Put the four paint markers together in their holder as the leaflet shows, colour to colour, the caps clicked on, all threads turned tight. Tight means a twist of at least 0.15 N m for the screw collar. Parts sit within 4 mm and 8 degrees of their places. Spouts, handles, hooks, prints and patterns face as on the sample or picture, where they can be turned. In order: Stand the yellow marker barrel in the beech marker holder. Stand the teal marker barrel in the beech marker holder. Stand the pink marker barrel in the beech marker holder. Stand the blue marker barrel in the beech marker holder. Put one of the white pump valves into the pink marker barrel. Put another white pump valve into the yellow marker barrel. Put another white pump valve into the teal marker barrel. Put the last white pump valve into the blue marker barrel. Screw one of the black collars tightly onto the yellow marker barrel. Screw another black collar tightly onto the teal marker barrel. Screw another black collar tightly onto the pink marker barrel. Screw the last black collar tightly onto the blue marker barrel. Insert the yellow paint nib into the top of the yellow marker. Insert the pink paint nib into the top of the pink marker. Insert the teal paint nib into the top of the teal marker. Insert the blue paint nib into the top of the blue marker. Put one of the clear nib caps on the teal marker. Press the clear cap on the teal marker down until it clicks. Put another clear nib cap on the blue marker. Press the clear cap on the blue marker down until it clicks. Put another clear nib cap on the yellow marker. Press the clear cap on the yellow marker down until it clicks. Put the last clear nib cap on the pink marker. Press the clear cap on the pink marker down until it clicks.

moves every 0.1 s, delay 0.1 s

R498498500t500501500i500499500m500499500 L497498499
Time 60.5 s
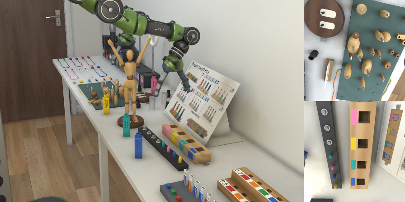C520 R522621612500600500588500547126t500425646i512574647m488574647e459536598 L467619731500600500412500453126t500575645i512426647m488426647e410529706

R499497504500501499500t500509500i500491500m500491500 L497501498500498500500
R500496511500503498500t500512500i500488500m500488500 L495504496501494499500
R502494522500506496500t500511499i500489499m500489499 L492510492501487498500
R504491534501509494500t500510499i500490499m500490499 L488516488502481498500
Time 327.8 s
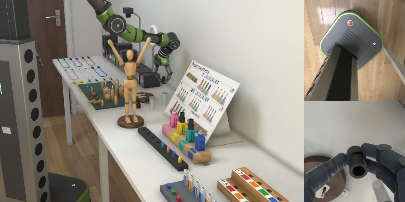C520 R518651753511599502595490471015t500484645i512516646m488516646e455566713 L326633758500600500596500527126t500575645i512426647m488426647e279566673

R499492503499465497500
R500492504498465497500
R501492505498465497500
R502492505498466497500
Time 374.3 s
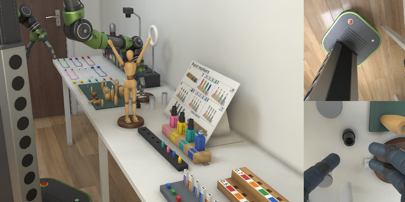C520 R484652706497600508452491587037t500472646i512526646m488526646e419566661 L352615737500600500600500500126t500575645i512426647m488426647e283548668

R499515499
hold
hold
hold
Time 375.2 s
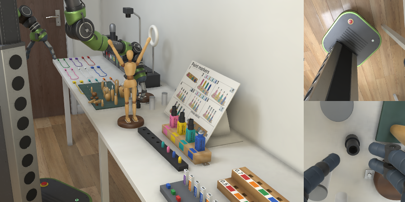C520 R484659705496600506445493583037t500472646i512526646m488526646e420566662 L352615737500600500600500500126t500575645i512426647m488426647e283548668

R500505497
R500507498
R500509499
R500512499
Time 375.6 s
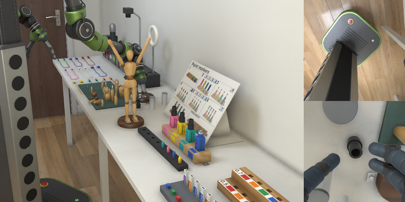C520 R484661704496600506445493583037t500472646i512526646m488526646e421565663 L352615737500600500600500500126t500575645i512426647m488426647e283548668

R499515500
R499518500
R500517500
R500516499
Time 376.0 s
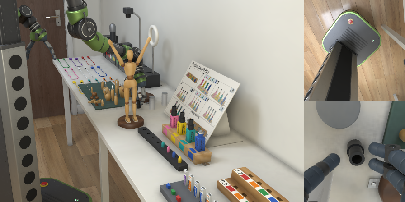C520 R484666705496600506445493583037t500472646i512526646m488526646e424565665 L352615737500600500600500500126t500575645i512426647m488426647e283548668

R500512499
R500509500
R499505500
hold
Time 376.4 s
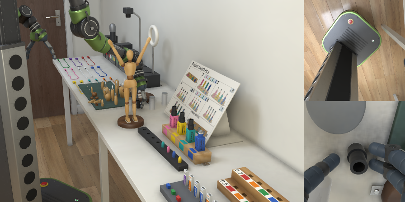C520 R485670704496600506445493583037t500472646i512526646m488526646e425564667 L352615737500600500600500500126t500575645i512426647m488426647e283548668

hold
hold
Rt500505500i500497501m500497501
Rt500512500i500489501m500489501
Ri500488500m500489500
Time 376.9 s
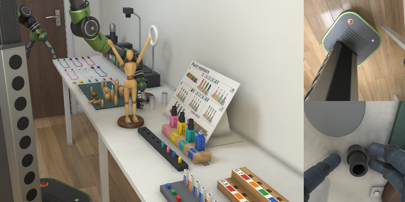C520 R484670705496600506445493583028t500478646i512523647m488522647e426564667 L352615737500600500600500500126t500575645i512426647m488426647e283548668

Rt500505499i500496499m500496499
Rt500501500i500498500m500496500
Rt500506498i500495499m500495499
Rt500511496i500490497m500491497
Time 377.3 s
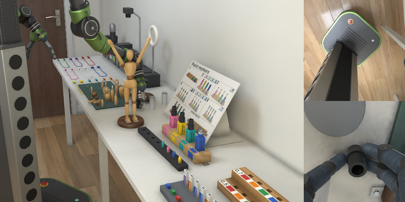C520 R484670705496600506445493583019t500482646i512518647m488517647e426564667 L352615737500600500600500500126t500575645i512426647m488426647e283548668

Rt500516493i500487495m500488495
Rt500515494i500489496m500489496
Rt500514495i500489496
Ri500488496m500489496
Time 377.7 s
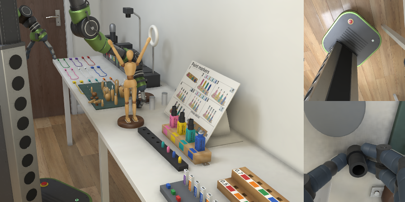C520 R484670705496600506445493583015t500484645i512517647m488516647e426564667 L352615737500600500600500500126t500575645i512426647m488426647e283548668

hold
hold
R500492501500498500500
R502483504499497500500
R505471512498493502500
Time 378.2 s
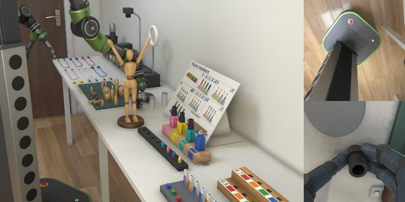C520 R484670705496600506444493583015t500484645i512517647m488516647e425564667 L352615737500600500600500500126t500575645i512426647m488426647e283548668

R508462520497489504500
R512453530496484506500
R515448538495481507500
R518446543495479508500
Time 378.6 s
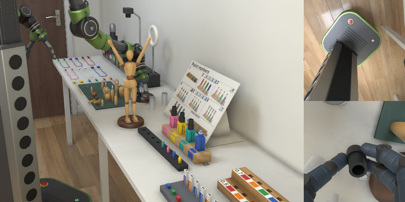C520 R487659710492600502436493577015t500484645i512517647m488516647e425564668 L352615736500600500600500500126t500575645i512426647m488426647e283548668

R520446546496478509500
R520446547496477510500
R520446546496477510500
R519446546495477511500t500513495i500489496m500490496
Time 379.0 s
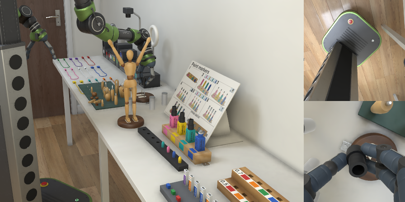C520 R494640726482598493419489557015t500484645i512517647m488516647e435558680 L352615737500600500600500500126t500575645i512426647m488426647e283548668

R518446545495478513500
R517450541495480513500
R515456535495482512500
R511466527496486510500
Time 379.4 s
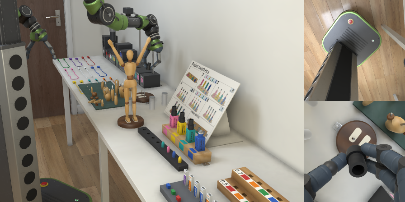C520 R499625739473595483410481539015t500484645i512517647m488516646e443550691 L352615737500600500600500500126t500575645i512426647m488426647e283548668

R507475519497489507500
R503485510499494505500
R501492504500497502500
hold
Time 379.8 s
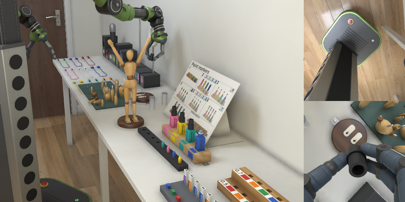C520 R502616746467591476408473527015t500484645i512517647m488516646e450541700 L352615737500600500600500500126t500575645i512426647m488426647e283548668

hold
hold
hold
B499499500
B497494498
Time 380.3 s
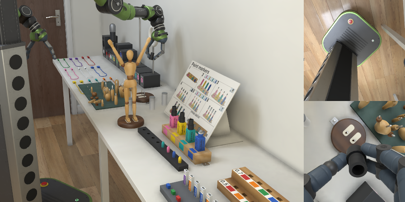C520 R502615746466591476407473526015t500484645i512517647m488516646e450541700 L352615737500600500600500500126t500575645i512426647m488426647e283548668

B494486495
B490478492
B486471490
B483464488
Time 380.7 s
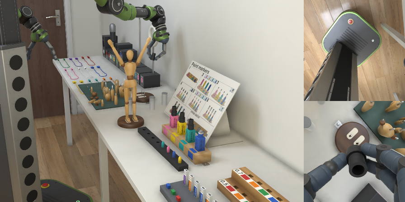C520 R506615739466591476408473528015t500484645i512517647m488516646e455541690 L356615731500600499600500499126t500575645i512426647m488426647e287548661

B480458486
B477453484
B474448482
B472443481
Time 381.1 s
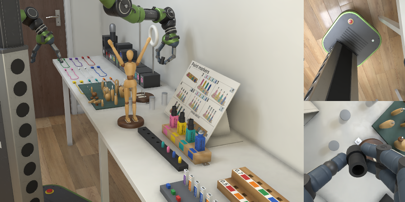C520 R518615717465591477409473531015t500484645i512517647m488516646e463541674 L367615716500600500600500495126t500575645i512426647m488426647e295548650

B471439480
B469437479
B468435477
B467434477
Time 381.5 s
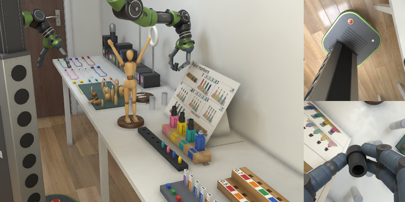C520 R533615684464591479411473536015t500484645i512517647m488516646e477541643 L383615690500600500599500489126t500575645i512426647m488426647e307548629

B467433477
B467433477
B468435478
B469437479
